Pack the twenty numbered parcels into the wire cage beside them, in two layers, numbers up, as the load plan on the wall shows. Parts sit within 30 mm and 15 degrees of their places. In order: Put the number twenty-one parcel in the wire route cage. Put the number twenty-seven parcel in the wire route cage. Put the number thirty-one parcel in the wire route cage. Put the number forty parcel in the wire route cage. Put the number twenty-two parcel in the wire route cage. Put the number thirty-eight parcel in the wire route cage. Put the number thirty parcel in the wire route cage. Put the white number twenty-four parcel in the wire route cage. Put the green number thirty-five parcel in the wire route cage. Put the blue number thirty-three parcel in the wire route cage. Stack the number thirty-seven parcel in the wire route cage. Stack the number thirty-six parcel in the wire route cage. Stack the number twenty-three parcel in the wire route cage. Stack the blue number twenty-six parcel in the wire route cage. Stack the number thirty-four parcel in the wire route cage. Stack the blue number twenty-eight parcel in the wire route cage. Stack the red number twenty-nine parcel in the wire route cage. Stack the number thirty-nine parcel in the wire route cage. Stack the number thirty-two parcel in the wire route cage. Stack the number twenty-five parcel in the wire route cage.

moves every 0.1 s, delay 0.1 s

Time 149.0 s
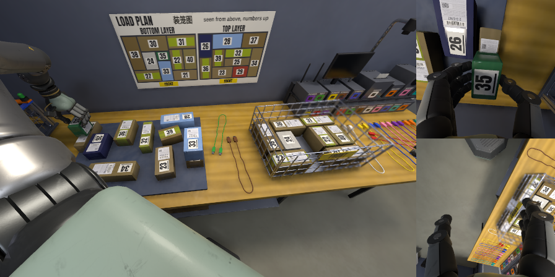C549 R614555276499600500447499584126t500425645i523574647m500574647r477574647e610486200 L348617379500600500401500485044t500531645i523470646m500469646r477470646e390520313 E529549

L533464498500479500500
L542468499500475500500
L547474499500473499500
L550478500500472499500
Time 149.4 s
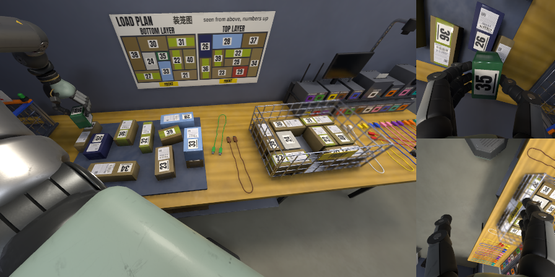C549 R614555276499600500447499585126t500425645i523574647m500574647r477574647e610486201 L363603379499600501411500454044t500531645i523470646m500470646r477470646e390511307 E529549

L551481500499472499500e503490495
L551484499499472499500e508487498
L552487499500472500500e511485499
L553489500500472500500e511488501
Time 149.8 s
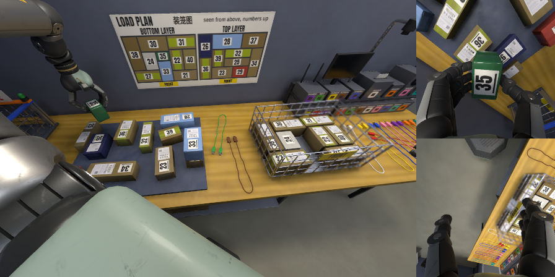C549 R614555276499600500447499584126t500425645i523574647m500574647r477574647e610486201 L386595379499600500438500421044t500531645i523470646m500470646r477470646e392506305 E529549

L553490500500472499500e512489504
L554492500500471499500e513490506
L551495499500472499500e511496508
L550496499500473499500e509500510
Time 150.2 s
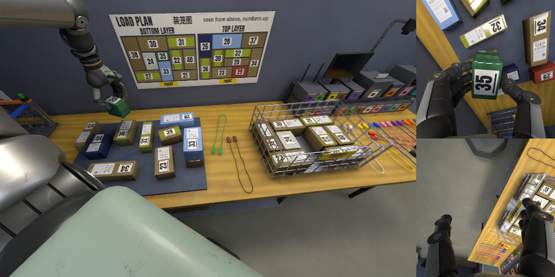C549 R614555276499600500447499585126t500425645i523574647m500574647r477574647e610486201 L409592380499600500476500403044t500531645i523470646m500470646r477470646e397502307 E529549

L544497500500477499500e509501511
L536497500501481499500
L524498499501486499500
L510499498
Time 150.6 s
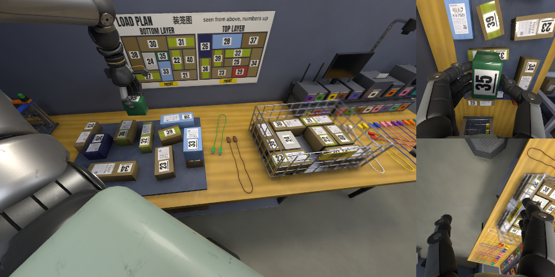C549 R613555276499600500447499584126t500425645i523574647m500574647r477574647e610486201 L426591380499600501509501400044t500531645i523470646m500470646r477470646e400502311 E529549

L502499498
hold
L500498499500500500500
hold
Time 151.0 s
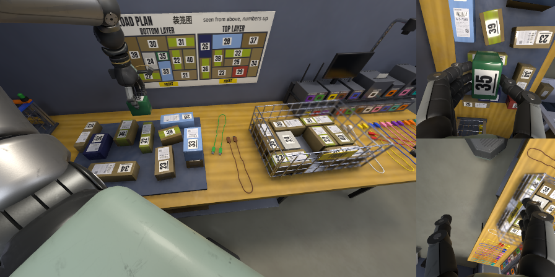C549 R614555276499600500447499584126t500425645i523574647m500574647r477574647e610486201 L428591380500600501512501401044t500531645i523470646m500470646r477470646e401502311 E529549

hold
B501499500
B502495500
B504490500
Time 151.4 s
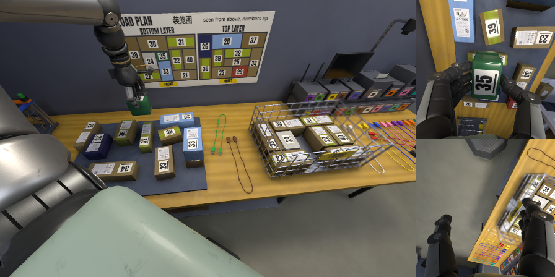C549 R614555276499600500447499585126t500425645i523574647m500574647r477574647e611486201 L428591380500600501512501401044t500531645i523470646m500470646r477470646e401502311 E529549

B507484500
L503498498 B510478500
B512473501
B514468501
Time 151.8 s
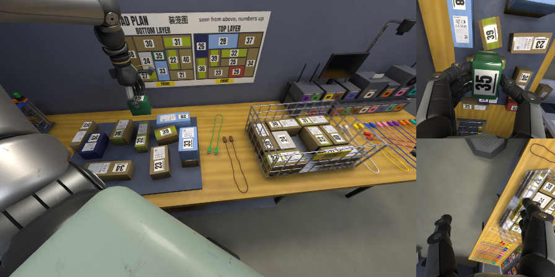C549 R614555276499600500447499585126t500425645i523574647m500574647r477574647e612486201 L428591380500600500512501401044t500531645i523470646m500470646r477470646e403502311 E529549

B516463500
B518459500
B520455501
B522452501
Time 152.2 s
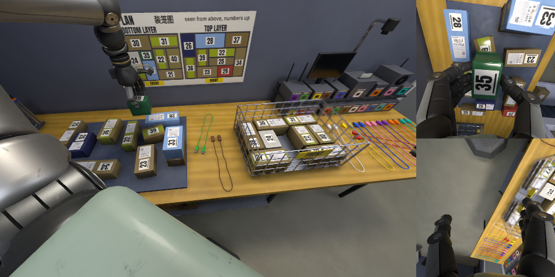C549 R614555276499600500447499584126t500425645i523574647m500574647r477574647e613486200 L428591380500600501512501401044t500531645i523470646m500470646r477470646e404502311 E529549

B524447500
B525444500
B526441501
B526440501
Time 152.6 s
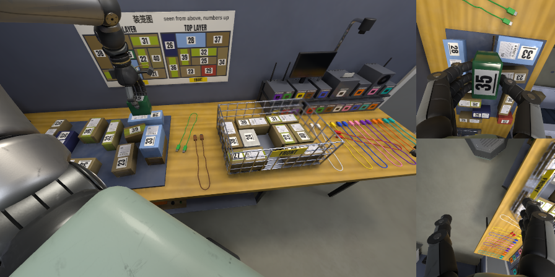C549 R614555276499600500447499584126t500425645i523574647m500574647r477574647e614486200 L428591380499600500512501401044t500531645i523470646m500470646r477470646e404502311 E529549

B528437501
B529435501
B529434501
B529434500
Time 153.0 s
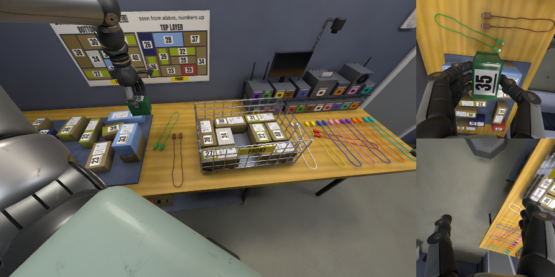C549 R614555276499600500447499585126t500425645i523574647m500574647r477574647e614486200 L428591380500600501512501401044t500531645i523470646m500470646r477470646e405502311 E529549

B529435500
B529434501
B529434501
B528436501
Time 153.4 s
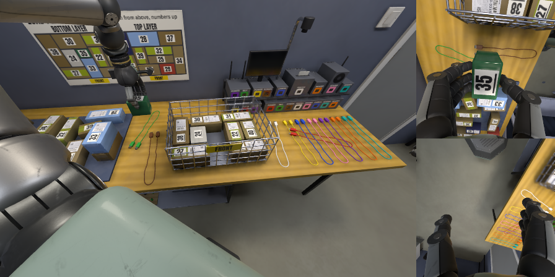C549 R614555276499600500447499584126t500425645i523574647m500574647r477574647e614486200 L428591380499600501512501401044t500531645i523470646m500470646r477470646e405502311 E529549

B527439501
B527439500
B525443500
B525444501
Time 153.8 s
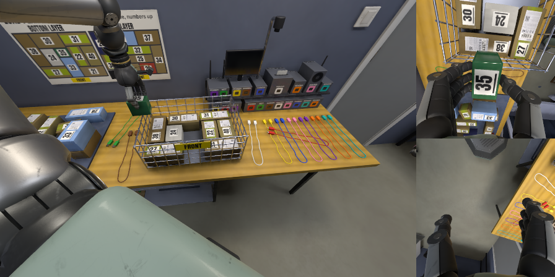C549 R613555276499600500447499585126t500425645i523574647m500574647r477574647e613486200 L428591380499600501512501401044t500531645i523470646m500470646r477470646e404502311 E529549

B523448501
B521453500
B519457500
B518460501
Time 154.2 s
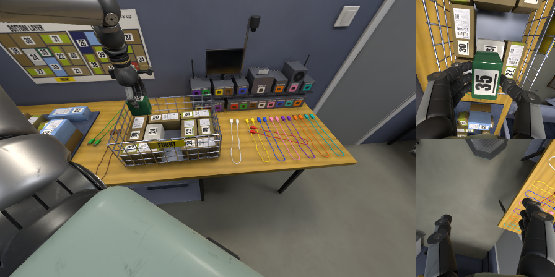C549 R613555276499600500447499584126t500425645i523574647m500574647r477574647e611486200 L428591380499600501512501401044t500531645i523470646m500470646r477470646e402502311 E529549

B516464501
B513470500
B511475500
B509480500
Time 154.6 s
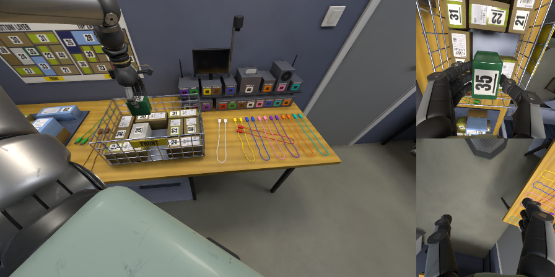C549 R613555276499600500447499584126t500425645i523574647m500574647r477574647e610486200 L428591380499600501512501401044t500531645i523470646m500470646r477470646e401502311 E529549

B506485500
B504491500
hold
hold
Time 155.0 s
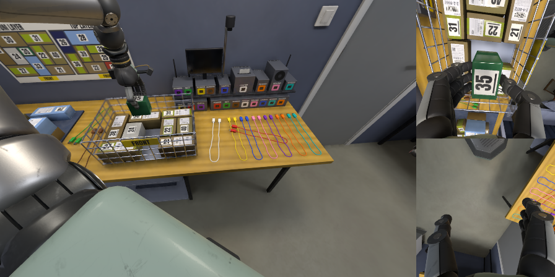C549 R613555276499600501447499584126t500425645i523574647m500574647r477574647e609486201 L428591380499600501512501401044t500531645i523470646m500470646r477470646e400502311 E529549

hold
hold
hold
hold
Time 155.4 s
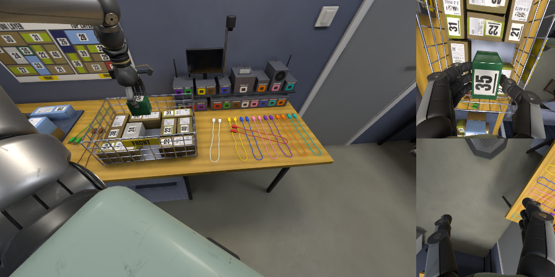C549 R614555276499600500447499584126t500425645i523574647m500574647r477574647e610486201 L428591380500600500512501401044t500531645i523470646m500470646r477470646e401502311 E529549

L502511501500501499500
L503526504500501498500
L502540504
L501547503501501499500
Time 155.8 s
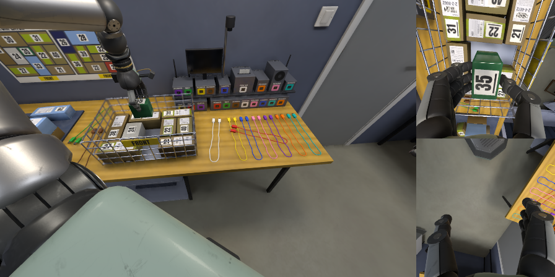C549 R614555276499600500447499584126t500425645i523574647m500574647r477574647e610486201 L429599382501600500511500401044t500531645i523470646m500470646r477470646e399508315 E529549

L500548501
L500546500
L501539499
L501535498
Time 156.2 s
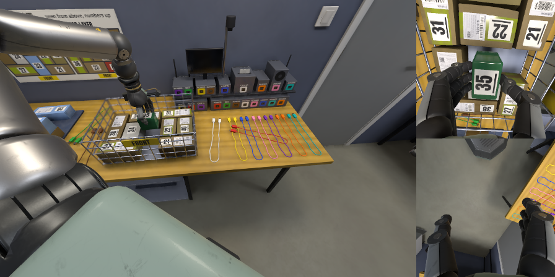C549 R614555276499600500447499584126t500425645i523574647m500574647r477574647e610486200 L429620382502600500510500401044t500531645i523470646m500470646r477470646e398517320 E529549

L501528498
L500522499
L500516499
L500512498
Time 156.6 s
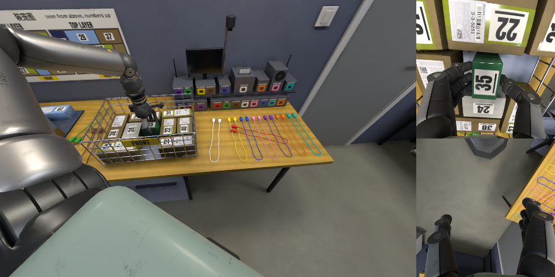C549 R613555276499600500447499584126t500425645i523574647m500574647r477574647e610486200 L429633382502600501510501401044t500531645i523470646m500470646r477470646e398523323 E529549

L500505499
L500500499
hold
hold
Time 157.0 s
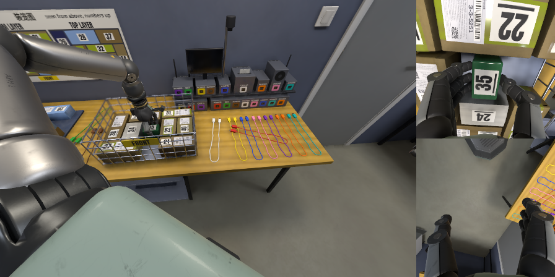C549 R613555276499600500447499584126t500425645i523574647m500574647r477574647e610486201 L429635382502600501510501401044t500531645i523470646m500470646r477470646e398523324 E529549

Lt500493499i500504500m500504499r500504499
Lt500499500i500501500m500501500r500501500
Lt500501500i500499500m500499500r500499500
Lm500499500
Lt500500499i500499500m500499500r500499500
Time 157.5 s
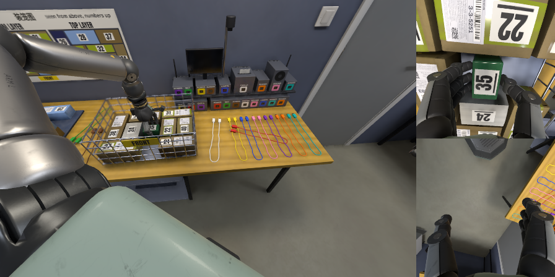C549 R614555276499600500447499585126t500425645i523574647m500574647r477574647e610486201 L429635382502600501510501401047t500534645i523468646m500468647r477468647e398523324 E529549

Lt500501500i500499500m500498500r500499500
Lt500502500i500498500m500497500r500497500
Lt500502500m500498500r500498500
L499497500502500501500
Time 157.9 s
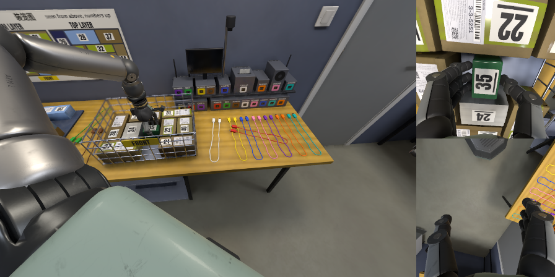C549 R613555276499600500447499584126t500425645i523574647m500574647r477574647e610486201 L429635382502600501510501401051t500535645i523467646m500466647r477466647e398523324 E529549

L498494502505500502500
L498493504509500503500
L498494505513500503500e489500490
L498495506515500502500e485503487
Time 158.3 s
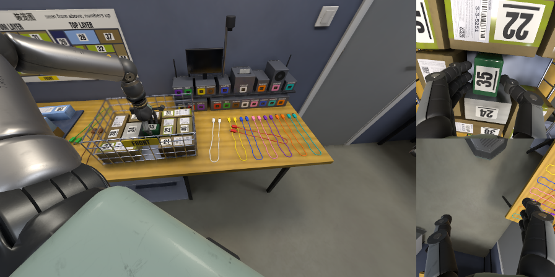C549 R613555276499600500447499585126t500425645i523574647m500574647r477574647e610486201 L428633385498599514510514401052t500536645i523466646m500466647r477466647e395523320 E529549

L499495506515500501500e484507487
L499496506513500501500
L499498507509500501500
L500499506505500501500
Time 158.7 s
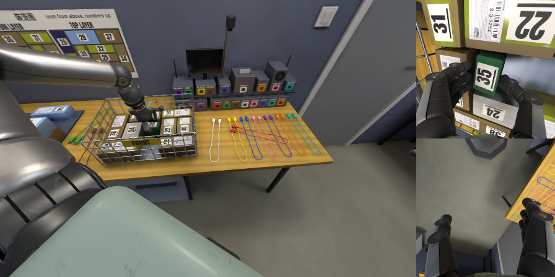C549 R614555276499600500447499584126t500425645i523574647m500574647r477574647e610486201 L428632389497595532510532406052t500536645i523466646m500466647r477466647e389526316 E529549

L500499503
L500498500
hold
hold
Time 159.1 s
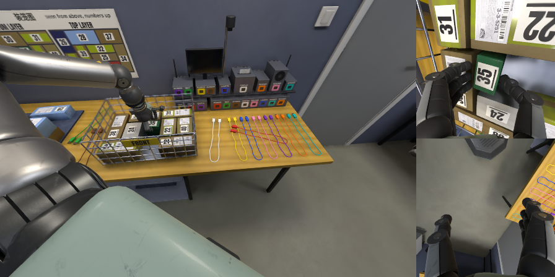C549 R614555276499600500447499584126t500425645i523574647m500574647r477574647e610486201 L428632390496594534510534406052t500536645i523466646m500466647r477466647e389526316 E529549

L500496495t500503500i500496500m500496500r500496500
L501491492t500507500i500493500m500493500r500493500
L501485491t500510500i500490500m500490500r500490500
L500478492t500512500i500488500m500488500r500488500
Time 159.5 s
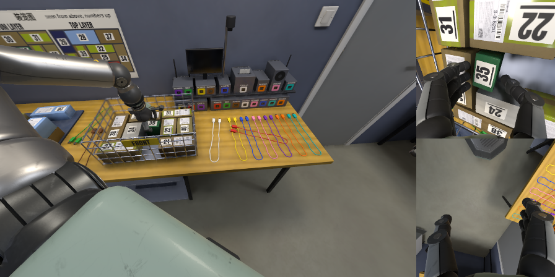C549 R614555276499600500447499584126t500425645i523574647m500574647r477574647e610486201 L428629387497594534509534406062t500541645i523461647m500460647r477461647e388525313 E529549

L496471494500502500500t500512500i500488500m500488500r500488500
L491464495499504500500e497481484
L479464493497510500500e495478477
L467467491496517500500e492479470
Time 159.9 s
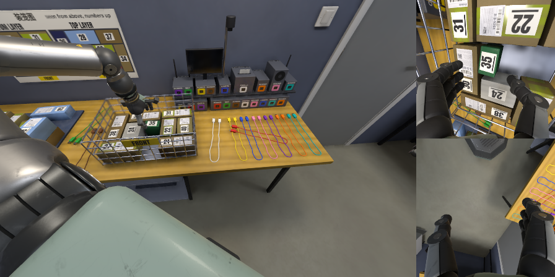C549 R614555276499600500447499585126t500425645i523574647m500574647r477574647e610486201 L423615385499595532502532405084t500551645i523450647m500449647r477449647e385517305 E529549

L459472489496520500500e493481470
L456477488496521501500
L455481488496522502500
L454484488495522502500
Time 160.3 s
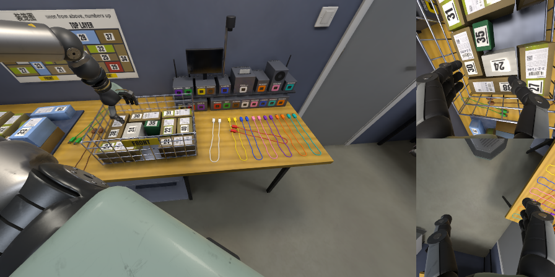C549 R614555276499600500447499584126t500425645i523574647m500574647r477574647e610486201 L405605381508596525471526408086t500552645i523449647m500449647r477449647e383509293 E529549

L453486488495522502500
L453488488496523502500
L453490487496523503500
L452492487496523504500
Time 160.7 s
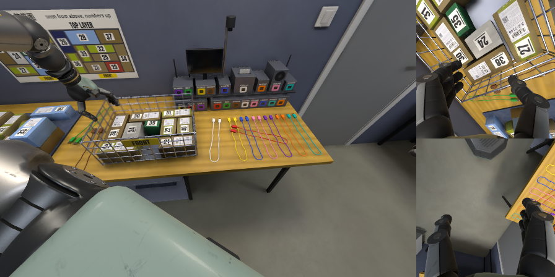C549 R614555276499600500447499585126t500425645i523574647m500574647r477574647e610486201 L383600376512598515441519422086t500552645i523449647m500449647r477449647e386504291 E529549

L453493488497522504500
L452494487497522504500e515492516
L453495487497523505500e514495518
L453496487497523505500e510501518
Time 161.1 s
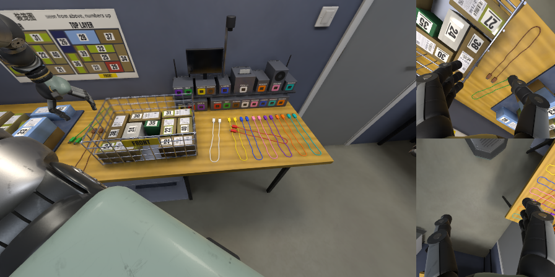C549 R614555276499600500447499585126t500425645i523574647m500574647r477574647e610486201 L362597371510599506417511446086t500552645i523449647m500449647r477449647e391501297 E529549

L453498487498522505500e506506517
L453500486498523505500
L458505488499521505500
L463509489500518505500
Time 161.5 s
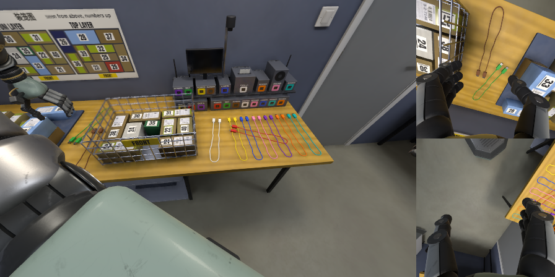C549 R614555276499600500447499584126t500425645i523574647m500574647r477574647e610486201 L342598366504600501403504476086t500552645i523449647m500449647r477449647e393505304 E529549

L475512492500514504500
L486513495500510503500
L495508498500505502500
hold
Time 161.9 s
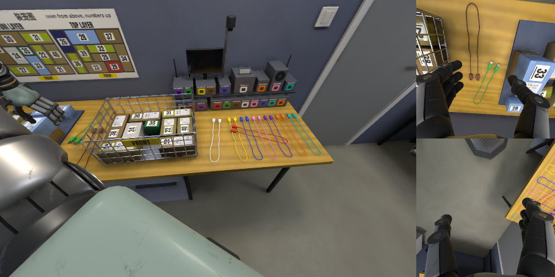C549 R614555276499600500447499584126t500425645i523574647m500574647r477574647e610486201 L334603364500600500400500492086t500552645i523449647m500449647r477449647e391509306 E529549

hold
hold
L500498498 B500501500
B498508500
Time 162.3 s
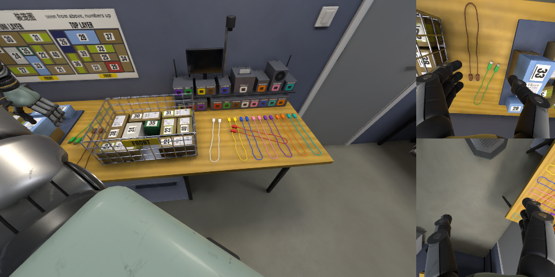C549 R614555276499600500447499585126t500425645i523574647m500574647r477574647e610486201 L334603364500600500400500492086t500552645i523449647m500449647r477449647e391509306 E529549

B495520499
B492533498
B489544498
B487551498
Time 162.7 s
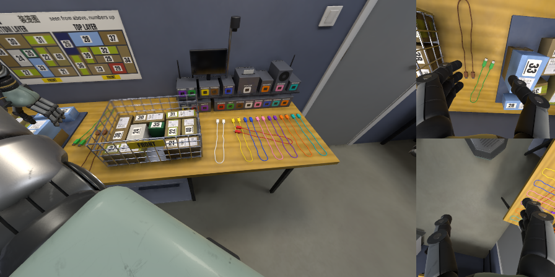C549 R613555276499600501447499584126t500425645i523574647m500574647r477574647e608486201 L333602364500600500400500492086t500552645i523449647m500449647r477449647e389509306 E529549

B487554498
B488551498
B488547498
B491537498
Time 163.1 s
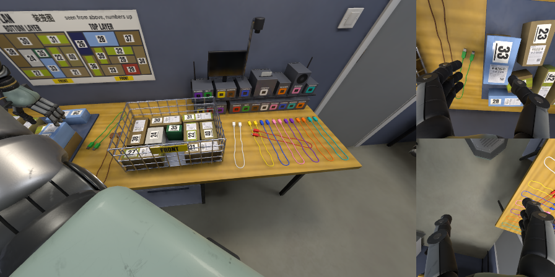C549 R614555276500600500446500584126t500425645i523574647m500574647r477574647e611486200 L334604363500600500400500492086t500552645i523449647m500449647r477449647e393508305 E529549

B494526499
B497513499
hold
hold
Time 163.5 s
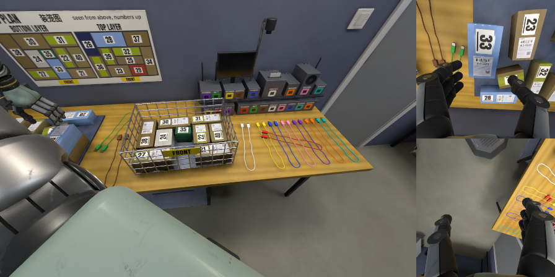C549 R615555276500600500447499585126t500425645i523574647m500574647r477574647e612486200 L335604363500600500400500492086t500552645i523449647m500449647r477449647e393508305 E529549

hold
hold
hold
hold
